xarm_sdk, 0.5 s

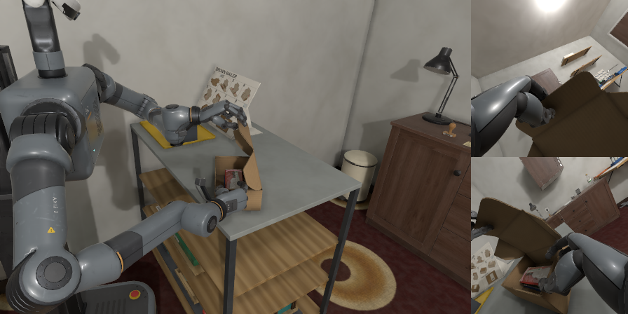R 506 -92 911, 8 96 -26, 100 -8 1, 26, tips 16 18 123, 26 77 125, 6 44 75, -13 40 67. L 561 31 1070, 83 -16 -54, -53 10 -84, 0, tips 17 -44 121, 24 -58 125, 6 -58 125, -14 -43 57. Base. Camera 306 -894 1447, 23 86 -46, 97 -23 5
right.set_servo_cartesian([506.2, -91.5, 911.2, 177.9, -75.1, 87.7])
right.set_gripper_position(229)
right.move_thumb(16.1, 17.7, 123.3)
right.move_index(26.2, 76.6, 125.0)
right.move_middle(5.6, 43.6, 74.7)
right.move_ring(-13.1, 40.3, 66.5)
left.set_servo_cartesian([560.9, 30.9, 1069.6, -122.6, 0.0, -100.8])
left.set_gripper_position(0)
left.move_thumb(16.7, -44.4, 121.3)
left.move_index(24.5, -58.1, 125.3)
left.move_middle(5.6, -58.1, 125.3)
left.move_ring(-13.6, -42.9, 56.6)
base.move(0.0, 0.0, 0.0)

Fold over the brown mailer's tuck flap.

right.set_servo_cartesian([507.9, -93.3, 900.6, 177.9, -74.1, 87.7])
right.set_gripper_position(315)
right.move_thumb(2.2, 7.7, 121.7)
right.move_index(26.7, 76.5, 124.4)
right.move_middle(5.6, 43.7, 74.3)
right.move_ring(-13.3, 40.3, 66.6)
left.set_servo_cartesian([561.1, 30.4, 1017.0, -117.1, 0.4, -100.9])
left.move_thumb(16.3, -42.8, 121.1)
left.move_index(24.7, -58.1, 125.0)
left.move_middle(5.6, -57.5, 125.0)
left.move_ring(-13.5, -43.0, 56.7)
